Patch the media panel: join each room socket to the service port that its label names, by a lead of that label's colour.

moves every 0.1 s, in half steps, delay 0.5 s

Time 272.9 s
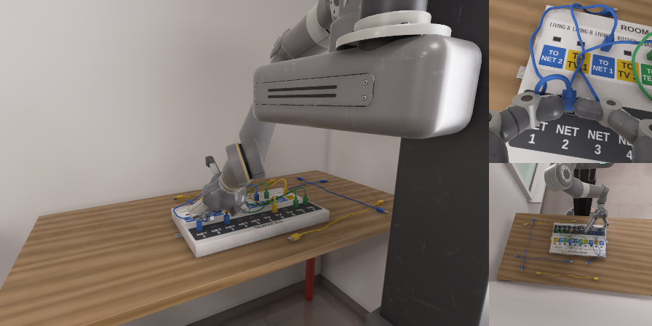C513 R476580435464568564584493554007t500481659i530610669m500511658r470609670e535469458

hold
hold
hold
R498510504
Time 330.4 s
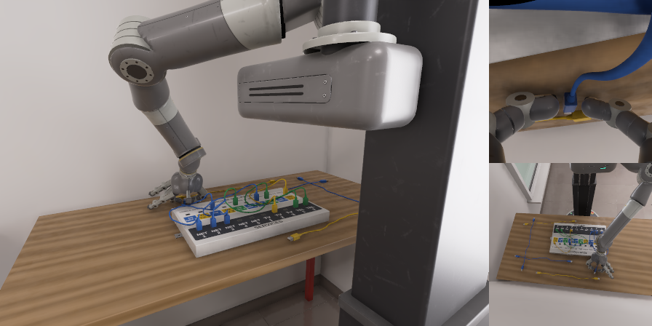C513 R441598503477582553403489476022t500476658i530625657m500522660r470625657e452477392

R500500500m500495500
Rt500503500m500495500
Rt500499499m500499499
Rt500505496i500496503m500490494r500497503
Rt500512492i500493506m500480486r500494505
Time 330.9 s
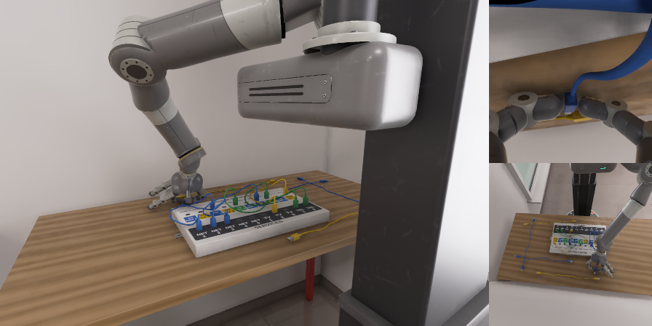C513 R441598504477582553404489476014t500480658i530625657m500517660r470625657e452477392

Rt500517490i500493506m500474482r500493506
Rt500516491i500492506m500476484r500492506
Rt500517491i500492506m500476485r500492506
Ri500492506m500475485r500492506
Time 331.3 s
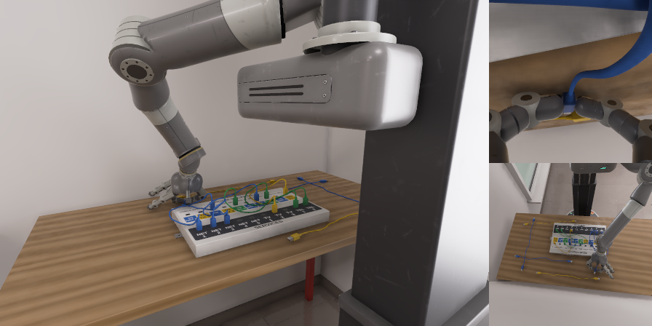C513 R441598504477582553403489476010t500481658i530625657m500514660r470624657e452477392

Ri500492506r500492505
Rm500475484r500492505
Ri500492505r500492505
Ri500492505r500492505
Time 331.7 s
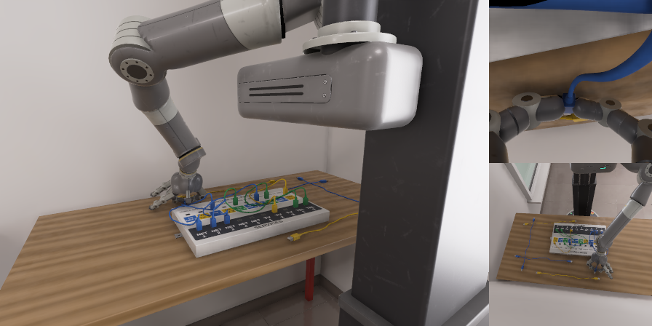C513 R441598504477582553404488476007t500483657i530617663m500512658r470615665e452477392

R503500500500500497500
R503486500i500492505e497490492
R503464500499500498500e495470496
R502430499492504506500i500492505e495420514
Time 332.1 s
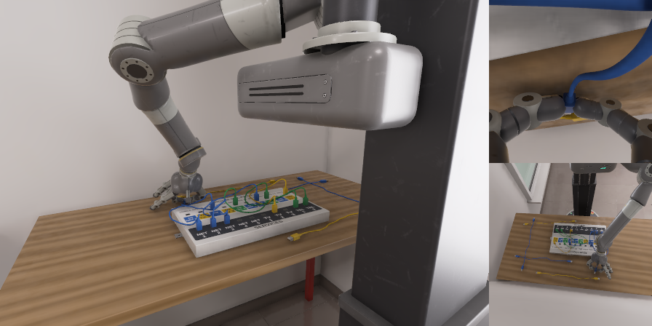C513 R441597503477582553404488476006t500483657i530615665m500513659r470607670e452477392

R502404496482512513500i500492505
R506404491469518523500i500492505e515366554
R508414484460522530500i500493503e532372571
R511434472455526531500e545380578
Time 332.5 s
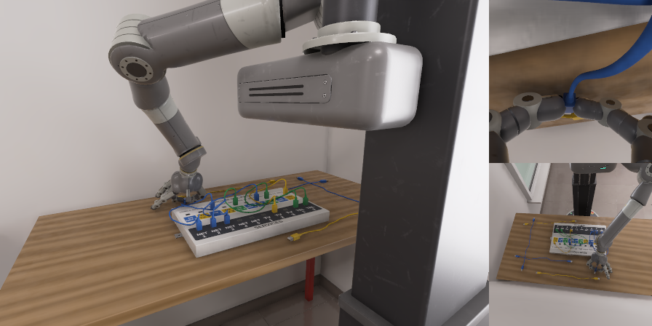C513 R441595503477582552404488476006t500483657i530608669m500513659r470600675e451474392

R512450466453528530500e555398581
R515466456450528530500i500498501e558422579
R516476451450528530500e560442578
R518484440450528530500e558456572
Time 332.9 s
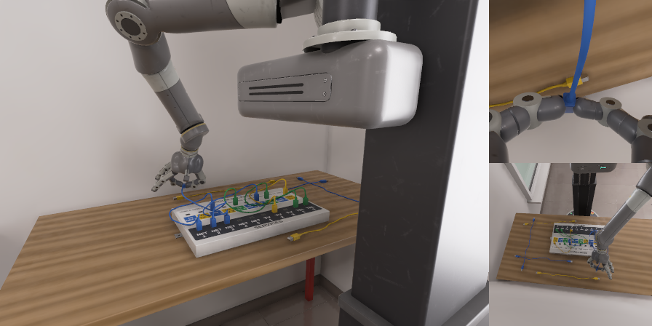C513 R442576501471586542404473489006t500483657i530600674m500513659r470600675e454447402

R520490433449526528500e558468569
R522498426446526528500e560482570
R523506421446526528500e560496570
R525514412447524526500e559512573
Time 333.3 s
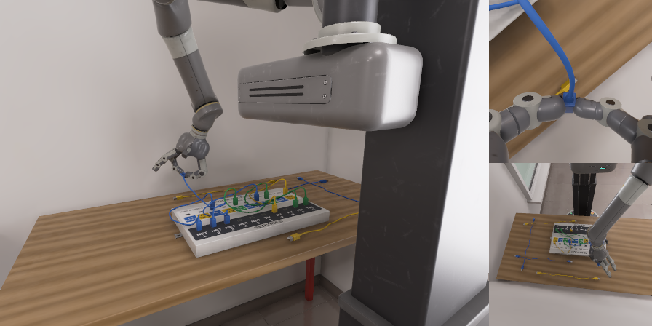C513 R445566491455588516416452526006t500483657i530595676m500513659r470600675e466429418

R525522407447524526500e559530576
R521538415452522526500e554554577
R519550431459516523500
R512546459475510516500
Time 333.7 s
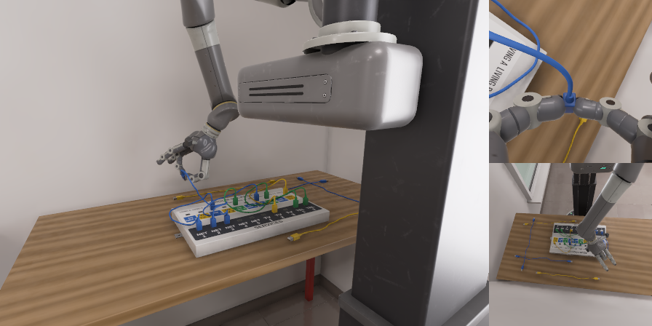C513 R449565475439579496435453560006t500483657i530595676m500513659r470600675e478424432

R506536481486506508500t500517490m500473483
R501520492
R500506497498500501500
hold
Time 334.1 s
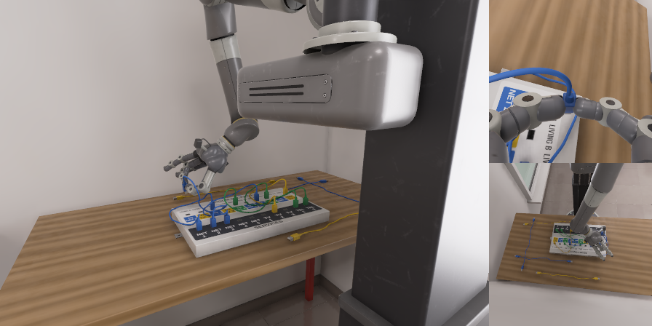C513 R453571458426565483452466581006t500483657i530595676m500513659r470600675e489434447

R501500502
Ri500507496m500473482r500507495
Ri500517491r500515491
Ri500517491r500516490
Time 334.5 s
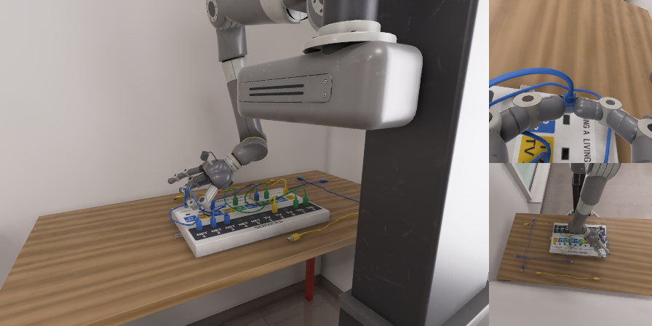C513 R454577454421559481457471586006t500483657i530595676m500512659r470600675e492441451

Ri500516490r500516489
Ri500515488
Ri500513490r500506495
Ri500510491r500506495
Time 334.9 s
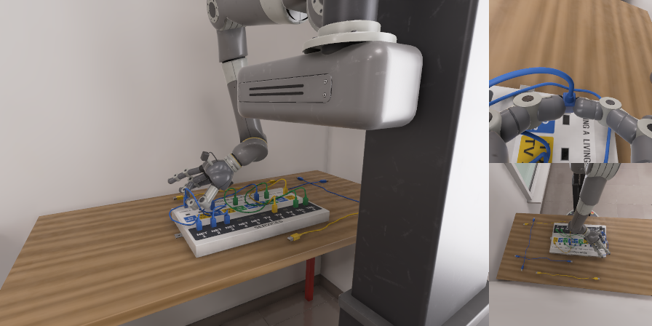C513 R454577454421559480457471586006t500483657i530601673m500512659r470606671e492441451

Rr500506495
hold
hold
R505512506501502504500
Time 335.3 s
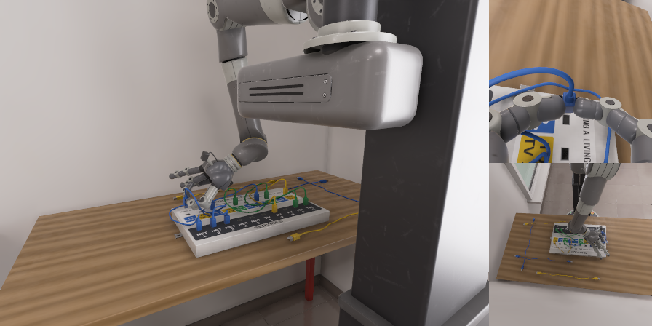C513 R454577454421559480457471586006t500483657i530621660m500512659r470620662e492441451

R507524512502504509500
R504524512
R502518509
R500512503
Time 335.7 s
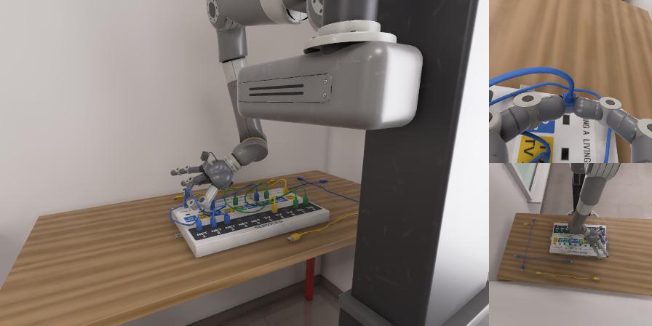C513 R454577454421559480457471586006t500483657i530626655m500512659r470625657e492441451

R500510500
R502508499
R500506497
R500504497496500498500e491502494
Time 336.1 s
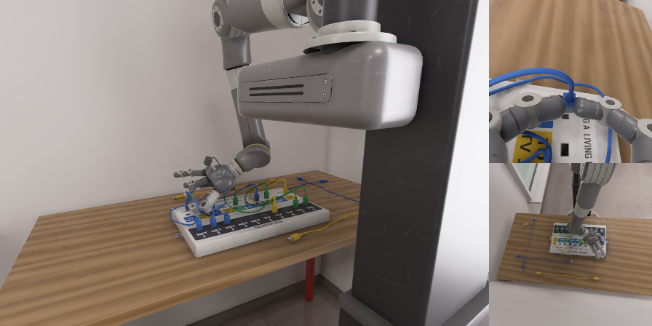C513 R455582457419556482460469586006t500483657i530626655m500512659r470625656e495447454

R500502500491500494500
R499502506481500491500
R497502510473500490500
R498504511473500490500
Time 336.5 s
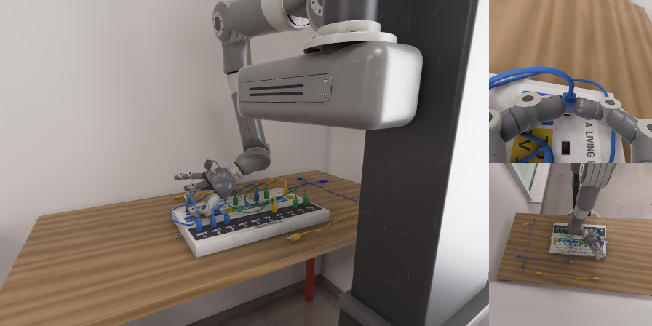C513 R455584456419556482460469586006t500483657i530626655m500512659r470625656e495449455

R497506510477500492500
R498504504486500495500
hold
hold
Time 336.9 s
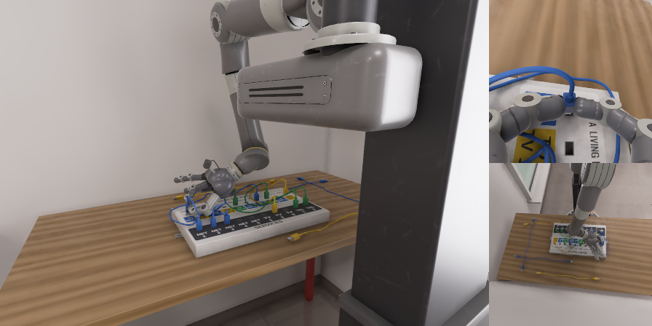C513 R454584457421557476459480589006t500483657i530626655m500512659r470625656e494449454

R499504498500500500500
R497506500
R497508500
R496510498
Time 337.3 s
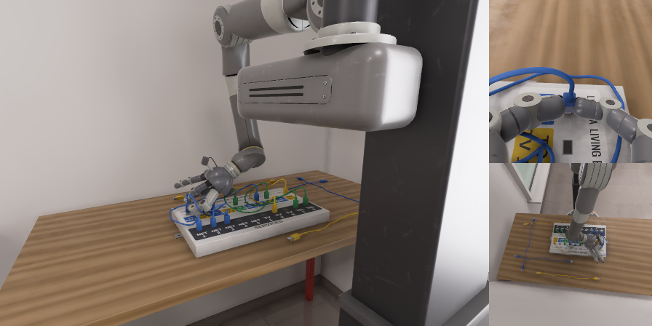C513 R454585458424557468458495591006t500483657i530626655m500512659r470625656e495450455

R496508498501500502500
hold
hold
R497504500t500494501i500499502m500509501r500499500
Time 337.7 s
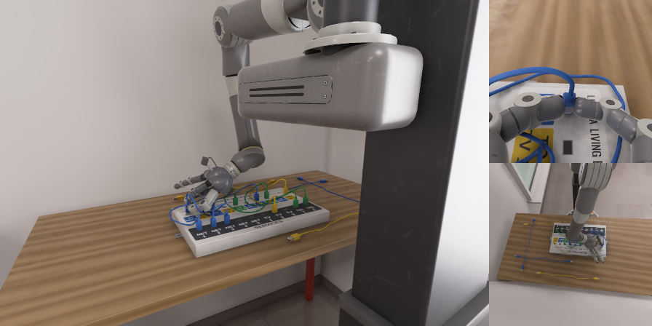C513 R454585458424557468458495591006t500483657i530626655m500512659r470625656e495451455

R500504500t500492501m500511501
R500502500t500492501m500513501
Rt500494501m500508501
Rt500499500m500501500r500501500
R500496500t500501500m500497500r500500501
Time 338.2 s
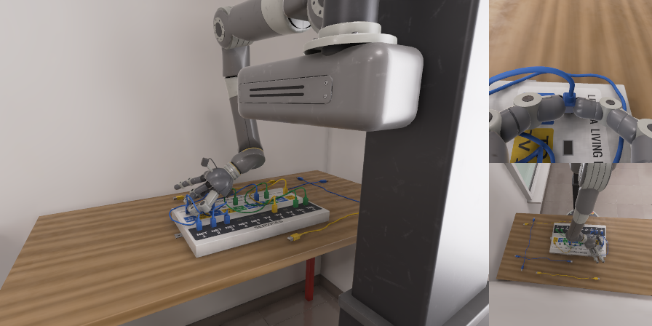C513 R454586458424557468458495591007t500483657i530626655m500513659r470625657e495452455

R497488500500498500500r500500501
R497482500499494498500
R496478498498494497500
R496478498499494498500
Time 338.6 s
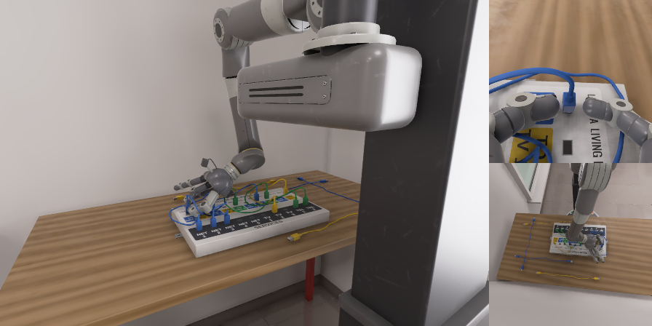C513 R454586458424557468458495591026t500475658i530625657m500524660r470625656e495452455

R497486500
hold
hold
hold
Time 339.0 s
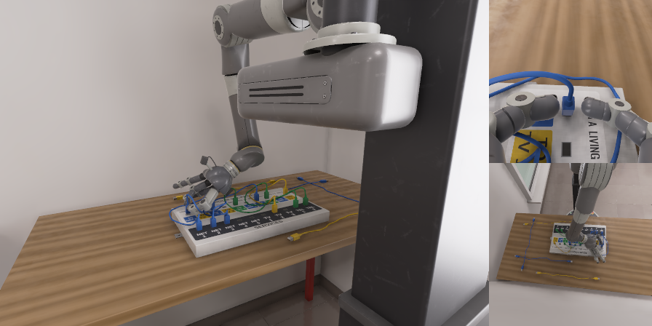C513 R453583458426557466456496590021t500477658i530625657m500521660r470624658e494449454

R502500499t500503500m500496500
R503498500t500504500m500495500
Rm500495500
Rt500504500m500495500
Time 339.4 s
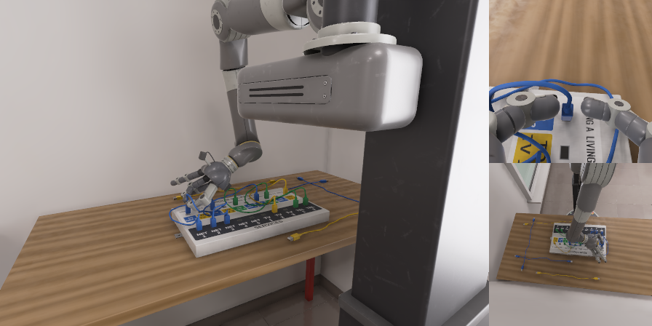C513 R453581458426558464454496589021t500477658i530625657m500521660r470623658e494447454

Rt500504500m500496500
R500502500
R500506500t500504500
R499512498t500502498i500499501m500495497r500500499
R496516498t500505496i500495504m500489494r500497503
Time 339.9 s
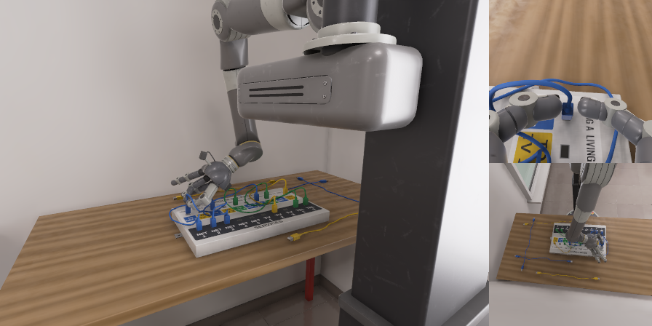C513 R453581458426557464454496589012t500480658i530625657m500516660r470623658e494447454

R495518496t500506495i500492507m500488493r500492506
R495518496t500506497i500492506m500489495r500492506e489518496
R495518496t500507496i500492506m500488494r500492506e489518496
R496516498t500508496i500492506m500486493r500492505e498516501
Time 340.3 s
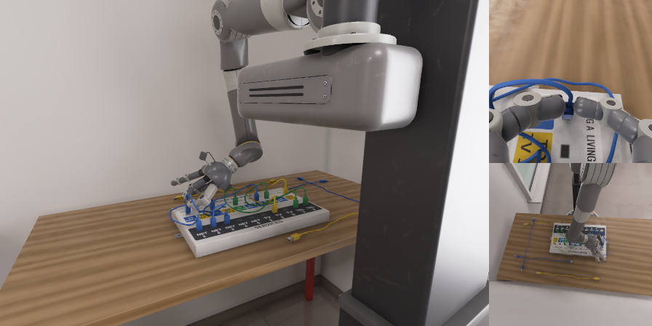C513 R453582458426557464454496589006t500483658i530625657m500513660r470623658e494448454

Rt500509496i500492505m500485492r500492505
Ri500492505r500492505
Ri500492505r500492505
Rt500508496i500493504m500486493r500493504
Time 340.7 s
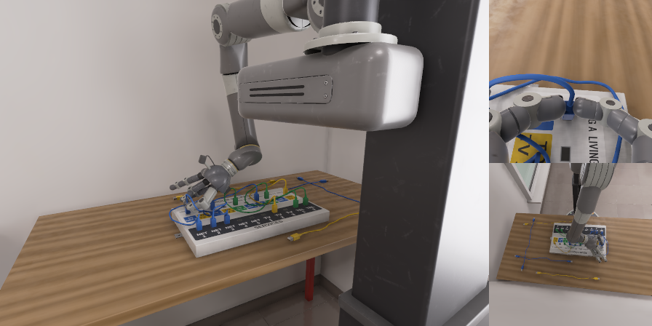C513 R452584457426557464454496589007t500483657i530617664m500513659r470615665e493451454

Rt500505497i500501499m500491495r500501499
R500502500t500498500i500513491m500501499r500514491
Rt500494501i500521485m500508501r500516490
Rt500494501m500509501r500516489
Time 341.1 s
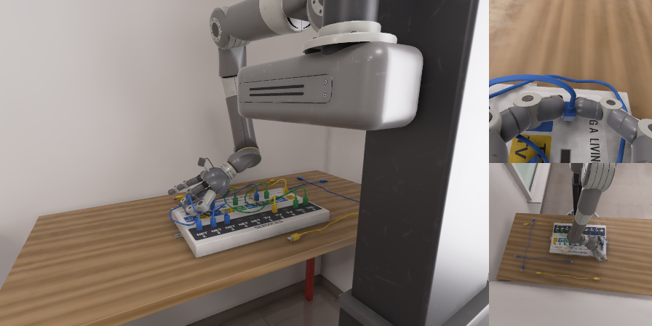C513 R452586457426557464454496589007t500483657i530606671m500513659r470604672e493452454

R500500500t500494501i500510492m500509501r500512490
R500496500t500497500m500503500
R504492502t500499500
R508488504r500505496
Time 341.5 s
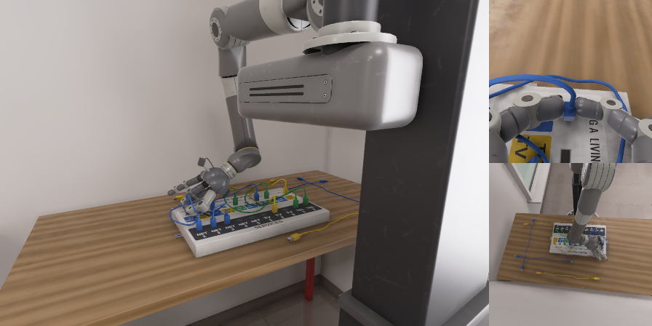C513 R452586457426558464454496589009t500481657i530611668m500514659r470609669e493452454

R507492502
hold
R500500500r500501499
hold
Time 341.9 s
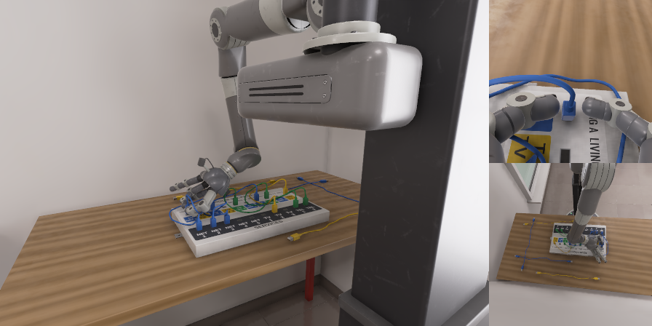C513 R452585457426558464454496589023t500476658i530624657m500522660r470620661e493451454

R500500500500502500500t500499500m500501500
R500496500498508501500
R500490500498516501500
R502486499500530500500
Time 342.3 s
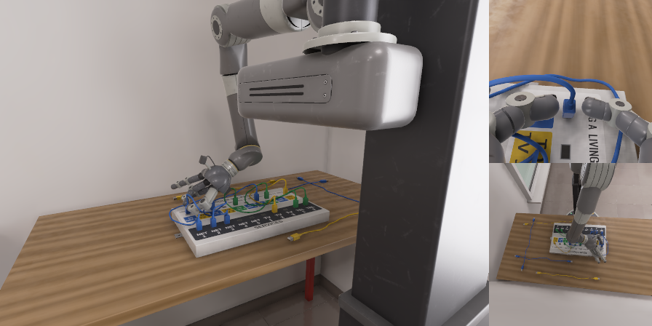C513 R453584458426558464454496589023t500476658i530624657m500522660r470625657e494450454

R500484497500542500500
R501486494498554501500e515470504
R500486497498562501500e524478509
R502490496498564501500e555486527
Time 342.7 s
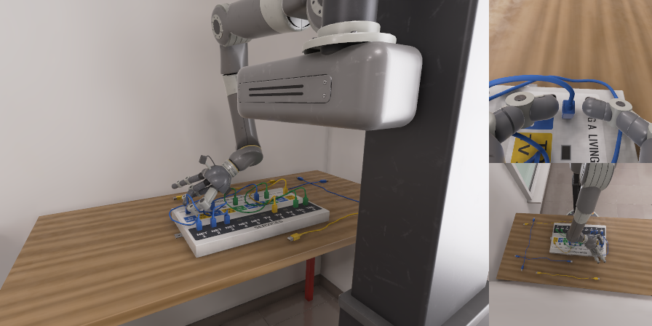C513 R453583458424557469460496592024t500475658i530624657m500523660r470625657e495449455

R502492496498566501500e583502541
R502496496498566501500e596526546
R500498497498564501500e601552545
R500500497498562501500e601582539
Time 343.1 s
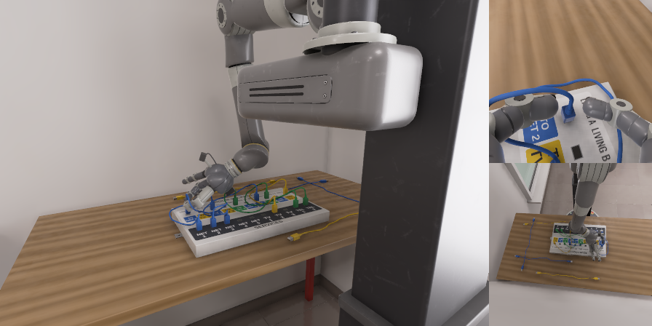C513 R453580458418557505504497600024t500475658i530624657m500523660r470625657e499443456

R500504497498562501500e573600528
R500506497498562501500
R499510498500556500500
R499512498500546500500
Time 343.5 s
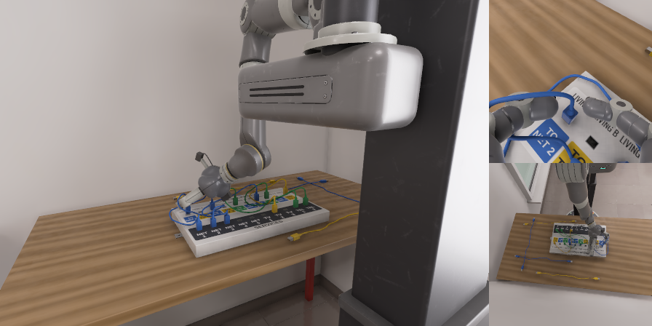C513 R453579458427557538545499589024t500475658i530624657m500523660r470625657e518448465

R502510499501532502500
R502508499501520502500
hold
hold
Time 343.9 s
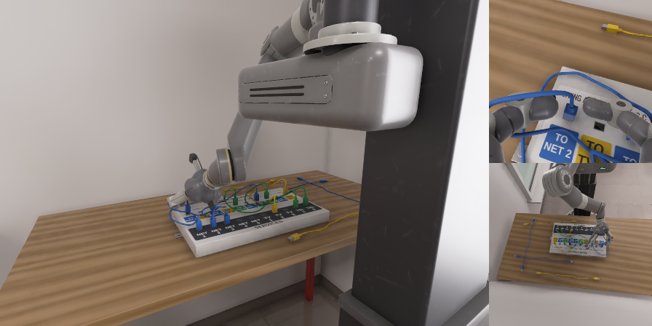C513 R454580458454558567582499557024t500475658i530625657m500523660r470625657e529469468

hold
R500502503502502499500
R500502503502502496500r500500499
R498500501502500496500
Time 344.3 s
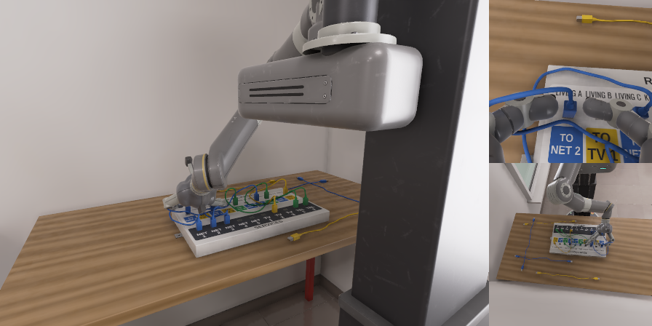C513 R454581458462557573589500546024t500475658i530625657m500523660r470625657e530480467

R498498501502500496500r500501499
hold
hold
hold
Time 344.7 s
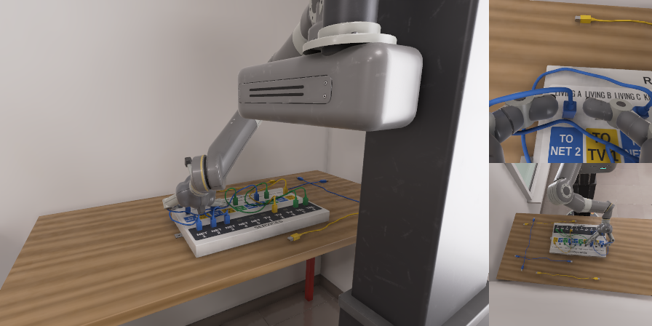C513 R454582458463557573589498546024t500475658i530625657m500523660r470624657e529480466

R501498502t500505500m500495500
R502498503
Rm500495500
Rt500503500m500495500
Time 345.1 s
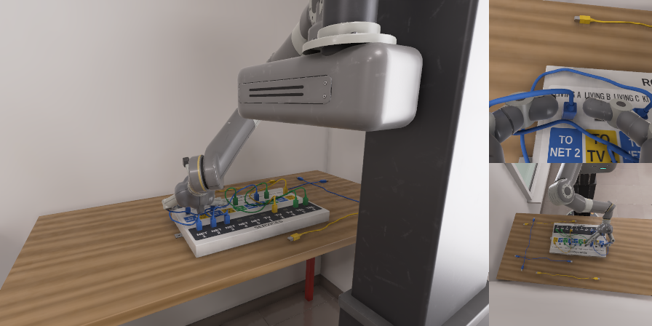C513 R454582459464557574589496546024t500475658i530625657m500523660r470625656e529480466

Rt500503500m500495500
Rt500503500m500495500
R500506500t500504500
R500512500t500504500
R498514501t500502498i500498502m500495497r500498502
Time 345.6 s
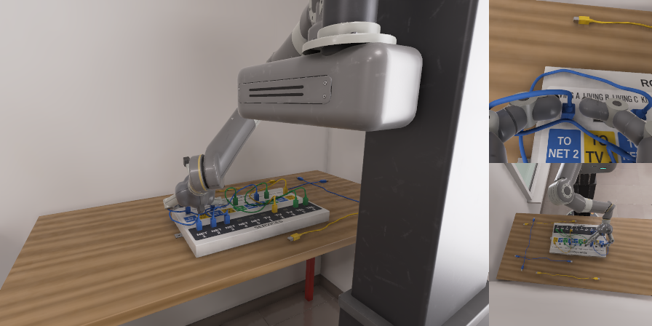C513 R454581459464557574589496546015t500480658i530625657m500518660r470625657e529480466

R498514504t500506496i500493506m500488493r500493506
R498518504t500509495m500483491
R500520503t500509495i500492506r500492506
R502518503t500510495i500492506m500482491r500492506
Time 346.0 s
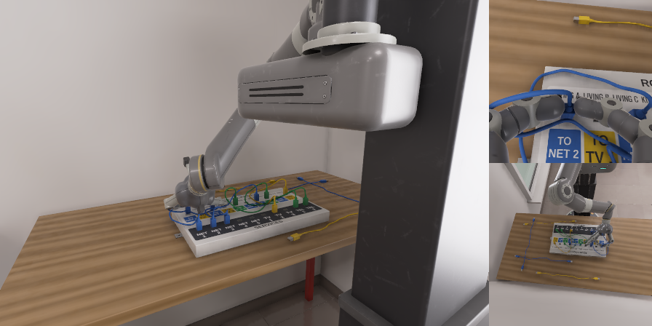C513 R454582459464557574589496546008t500483658i530625657m500514661r470625656e529481466

R502518503i500492506m500482490r500492506
Ri500492505r500492505
Ri500492505r500492505
Ri500493504m500482491r500494504
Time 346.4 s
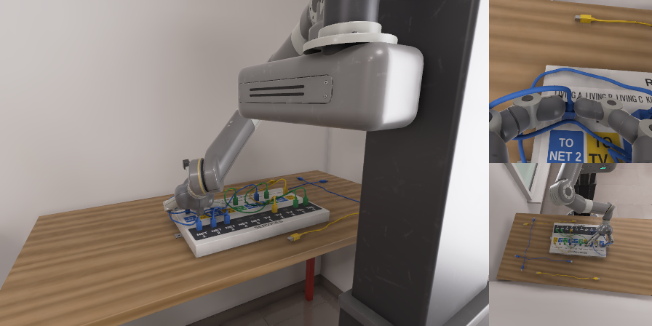C513 R453584459464557574589496546008t500483657i530618663m500514660r470618662e528481466

R501508502t500506497i500501499m500488494r500498502
R500504500t500499499i500512492m500499498r500505497
Rt500494501i500516489m500507500r500508494
R500502500t500493501i500515489m500509500r500509492
